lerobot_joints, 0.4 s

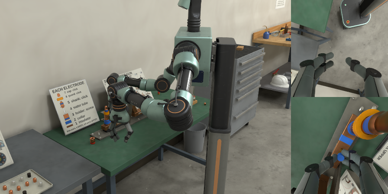R joints 24 -2 73 -3 -99 1, 540 -227 112, -3 -2 -100, 100 -1 -3, 7, tips 0 -12 146, 12 13 147, -12 12 146. L joints -12 65 129 64 -96 21, 343 363 260, -1 -2 -100, -97 25 1, 29, tips 0 24 145, 12 -22 146, -12 -22 146. Torso joints 825. Base. Camera 0 1560 940, 17 -92 -36, -98 -18 -1
{"right_j1.pos": 24.1, "right_j2.pos": -1.8, "right_j3.pos": 73.5, "right_j4.pos": -2.5, "right_j5.pos": -99.2, "right_j6.pos": 0.8, "right_grip.pos": 6, "right_thumb_x.pos": 0.0, "right_thumb_y.pos": -12.1, "right_thumb_z.pos": 145.8, "right_index_x.pos": 11.5, "right_index_y.pos": 12.8, "right_index_z.pos": 147.4, "right_middle_x.pos": -11.5, "right_middle_y.pos": 12.2, "right_middle_z.pos": 146.2, "left_j1.pos": -11.8, "left_j2.pos": 64.8, "left_j3.pos": 129.4, "left_j4.pos": 64.2, "left_j5.pos": -96.0, "left_j6.pos": 20.8, "left_grip.pos": 23, "left_thumb_x.pos": 0.0, "left_thumb_y.pos": 23.9, "left_thumb_z.pos": 145.1, "left_index_x.pos": 11.5, "left_index_y.pos": -22.3, "left_index_z.pos": 146.5, "left_middle_x.pos": -11.5, "left_middle_y.pos": -22.3, "left_middle_z.pos": 146.3, "t1.pos": 825.2, "forward.pos": 0.0, "left.pos": 0.0, "turn_left.pos": 0.0}

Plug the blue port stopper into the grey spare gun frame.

{"right_j1.pos": 25.7, "right_j2.pos": -2.5, "right_j3.pos": 67.9, "right_j4.pos": -4.4, "right_j5.pos": -96.6, "right_j6.pos": 1.2, "right_grip.pos": 0, "right_thumb_x.pos": 0.0, "right_thumb_y.pos": -2.9, "right_thumb_z.pos": 142.3, "right_index_x.pos": 11.5, "right_index_y.pos": 2.9, "right_index_z.pos": 143.5, "right_middle_x.pos": -11.5, "right_middle_y.pos": 7.0, "right_middle_z.pos": 144.1, "left_j1.pos": -11.9, "left_j2.pos": 64.9, "left_j3.pos": 129.5, "left_j4.pos": 64.3, "left_j5.pos": -95.8, "left_j6.pos": 20.9, "left_grip.pos": 23, "left_thumb_x.pos": 0.0, "left_thumb_y.pos": 24.2, "left_thumb_z.pos": 145.3, "left_index_x.pos": 11.5, "left_index_y.pos": -22.8, "left_index_z.pos": 146.3, "left_middle_x.pos": -11.5, "left_middle_y.pos": -22.4, "left_middle_z.pos": 146.2, "t1.pos": 825.2, "forward.pos": -0.1, "left.pos": 0.0, "turn_left.pos": 0.0}
